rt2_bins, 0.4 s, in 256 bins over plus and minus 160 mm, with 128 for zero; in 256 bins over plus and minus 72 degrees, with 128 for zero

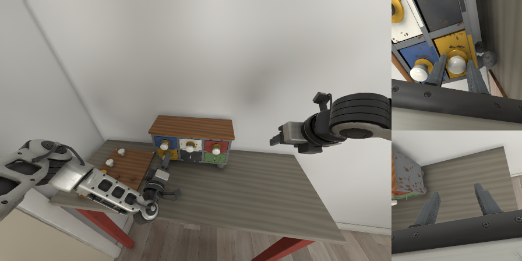R 472 -216 236, 56 2 -83, 5 -100 0, 62. L 475 199 78, 100 4 0, -2 50 -87, 36. Base. Camera 125 14 526, 78 12 -62, 16 -99 0

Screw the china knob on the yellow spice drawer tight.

0 128 128 128 128 128 128 110 128 128 128 77 126 128 173 128 128 128
